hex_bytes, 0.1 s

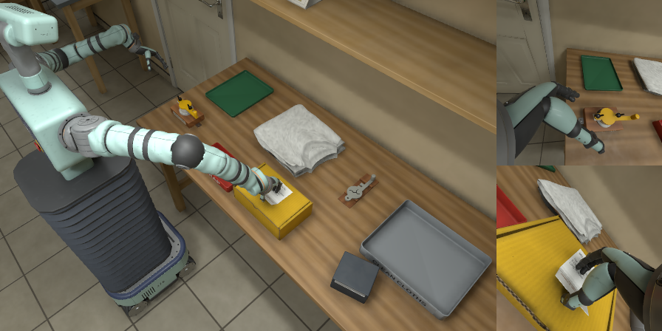R 27 1170 786, -4 100 -4, 69 5 73, 49, tips 13 7 104, 17 69 105, 3 68 105. L -446 1047 1391, 42 62 -66, -52 -43 -74, 81, tips 12 10 103, 18 -88 105, 3 -89 105. Base. Camera 1269, -3 78 62, 100 4 0

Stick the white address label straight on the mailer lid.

8017FC8088578038006AF7FD8217FE7FD7C97F97FE7EE7FA7FD8037FD800800800000800800800800800800800800800800800800
